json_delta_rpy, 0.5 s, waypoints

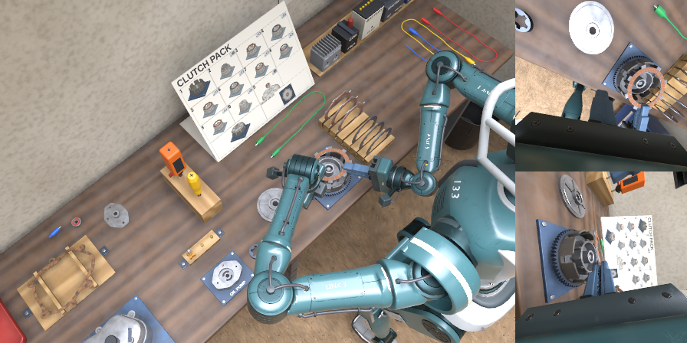R 379 46 104, 88 37 -31, 29 11 95, 3. L 382 192 144, -2 -20 -98, 32 -93 18, 0. Base. Camera 82 597 1328, 34 -27 -90, -68 -74 -4

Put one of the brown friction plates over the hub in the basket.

{"right": {"position": {"x": 1.7, "y": 1.5, "z": -15.9}, "grip": 0.00}, "left": {"position": {"x": 0.0, "y": 0.0, "z": 0.1}}}
